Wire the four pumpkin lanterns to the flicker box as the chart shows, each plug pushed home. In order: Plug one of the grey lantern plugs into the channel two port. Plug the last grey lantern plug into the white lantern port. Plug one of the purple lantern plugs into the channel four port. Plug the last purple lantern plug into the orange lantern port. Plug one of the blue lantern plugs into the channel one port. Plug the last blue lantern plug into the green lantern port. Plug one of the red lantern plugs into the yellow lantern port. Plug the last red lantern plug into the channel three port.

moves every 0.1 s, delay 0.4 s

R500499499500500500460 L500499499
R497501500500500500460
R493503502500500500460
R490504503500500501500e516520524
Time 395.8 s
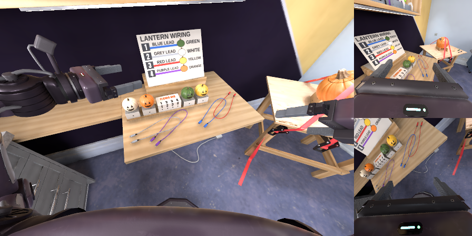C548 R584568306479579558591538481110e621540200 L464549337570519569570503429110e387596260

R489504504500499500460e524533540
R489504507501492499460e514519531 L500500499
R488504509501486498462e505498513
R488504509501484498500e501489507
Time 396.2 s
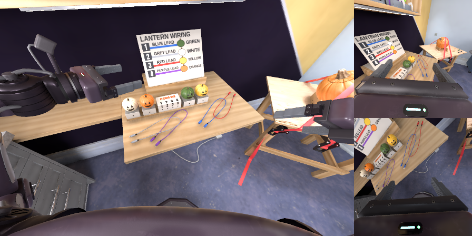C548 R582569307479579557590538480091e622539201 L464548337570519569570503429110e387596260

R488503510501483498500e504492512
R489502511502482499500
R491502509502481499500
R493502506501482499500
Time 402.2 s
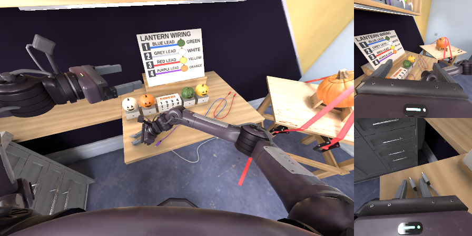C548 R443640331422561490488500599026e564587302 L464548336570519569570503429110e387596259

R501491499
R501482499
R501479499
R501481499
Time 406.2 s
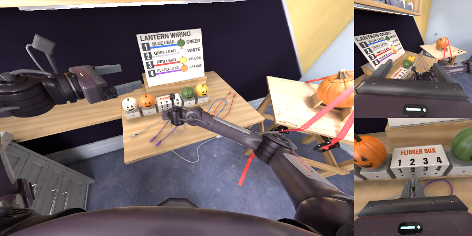C548 R487631378474561575594500533011e580591296 L464548336570519569570503429110e387596259

R501500505
R499499505
R498499505
R499499506501501500500
R498499508
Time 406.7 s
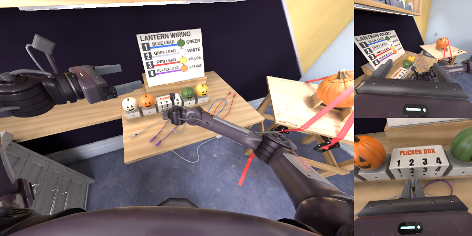C548 R487631379474561575595500533011e580591296 L464548336570519569570503429110e387596259

R498499510
R499499509
R500499506
R501499502
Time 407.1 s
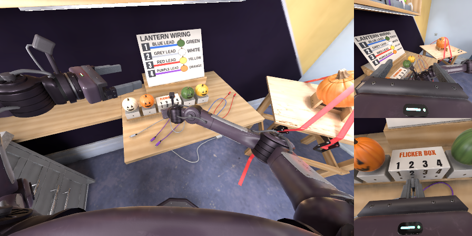C548 R486632382475561575595499532011e577591298 L464548336570519569570503429110e387596260

R502499498
R502499498501500501500
hold
hold
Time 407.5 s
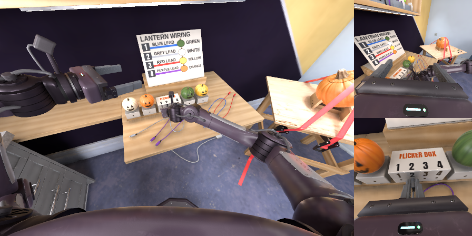C548 R486632383475562574595499532011e577591298 L464548337570519569570503429110e387596260

R501499498
R501499498500500500515
hold
hold
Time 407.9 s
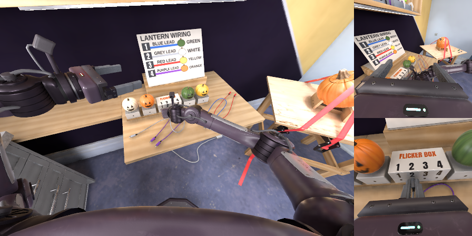C548 R486631382474561575595500532011e578591297 L464548336570519569570503429110e387596259

hold
hold
hold
R501498498
R503492494
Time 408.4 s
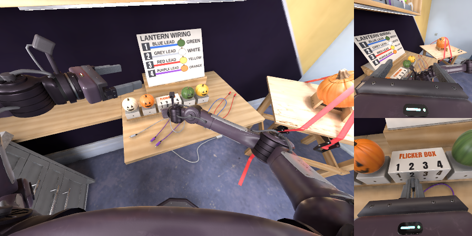C548 R486632382474561575595500532020e578591297 L464548336570519569570503429110e387596259

R505485488
R507479479e510506492
R509477473
R509483474
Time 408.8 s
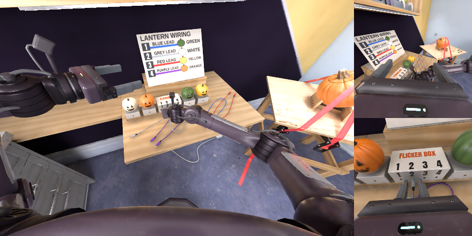C548 R486631382474561575595500532026e578591297 L464548336570519569570503429110e387596259

R507490481
R504496490
hold
hold
